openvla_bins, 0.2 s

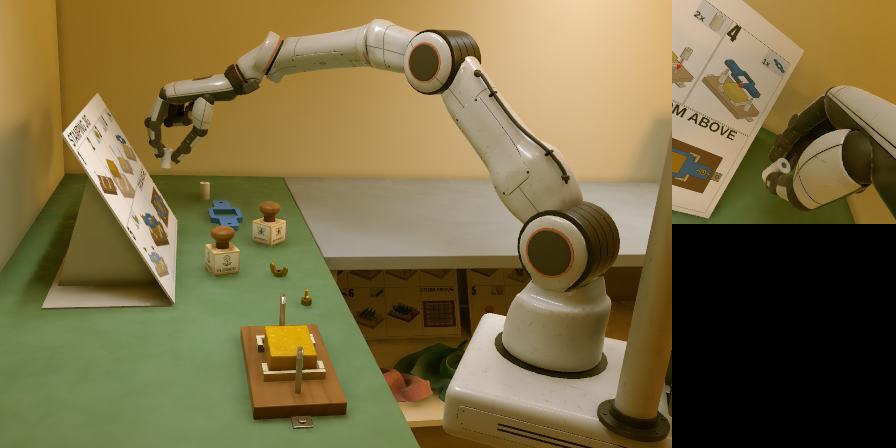R -346 -152 1469, -38 88 29, -93 -36 -11, 11, tips 22 50 177, 33 82 178, 9 82 178, -15 61 79, -31 60 72. Base. Camera 467, 7 -95 -30

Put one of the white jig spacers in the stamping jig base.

149 133 100 128 127 124 1 128 128 128 128 128 128 128 128 128 128 128 128 128 128 128 128 128 128
